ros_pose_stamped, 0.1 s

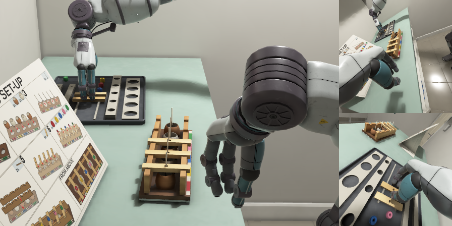R 791 -461 43, 0 0 -100, 21 98 0, 25, tips 21 35 153, 34 81 155, 9 81 155. L 638 349 141, 0 0 -100, -15 99 0, 20, tips 21 -38 153, 30 -78 155, 6 -78 154. Base. Camera 923 974 559, -25 -89 -38, -96 26 2
right_pose: {position: {x: 0.7907, y: -0.4613, z: 0.0426}, orientation: {x: -0.107, y: -0.994, z: 0.000, w: 0.002}}
right_gripper: {position: 0.0253}
right_thumb: {thumb_x: 0.0213, thumb_y: 0.0351, thumb_z: 0.1531}
right_index: {index_x: 0.0338, index_y: 0.0811, index_z: 0.1546}
right_middle: {middle_x: 0.0089, middle_y: 0.0805, middle_z: 0.1548}
left_pose: {position: {x: 0.6378, y: 0.3490, z: 0.1411}, orientation: {x: 0.074, y: -0.997, z: 0.001, w: 0.002}}
left_gripper: {position: 0.0197}
left_thumb: {thumb_x: 0.0212, thumb_y: -0.0379, thumb_z: 0.1530}
left_index: {index_x: 0.0298, index_y: -0.0777, index_z: 0.1546}
left_middle: {middle_x: 0.0059, middle_y: -0.0784, middle_z: 0.1541}
base: {forward: 0.0000, left: 0.0000, turn_left: 0.000}

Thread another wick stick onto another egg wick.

right_pose: {position: {x: 0.7908, y: -0.4614, z: 0.0314}, orientation: {x: -0.107, y: -0.994, z: 0.002, w: 0.001}}
right_gripper: {position: 0.0252}
right_thumb: {thumb_x: 0.0214, thumb_y: 0.0348, thumb_z: 0.1531}
right_index: {index_x: 0.0338, index_y: 0.0812, index_z: 0.1546}
right_middle: {middle_x: 0.0089, middle_y: 0.0806, middle_z: 0.1548}
left_pose: {position: {x: 0.6380, y: 0.3489, z: 0.1415}, orientation: {x: 0.074, y: -0.997, z: 0.001, w: 0.002}}
left_gripper: {position: 0.0202}
left_thumb: {thumb_x: 0.0210, thumb_y: -0.0379, thumb_z: 0.1530}
left_index: {index_x: 0.0298, index_y: -0.0779, index_z: 0.1547}
left_middle: {middle_x: 0.0060, middle_y: -0.0785, middle_z: 0.1541}
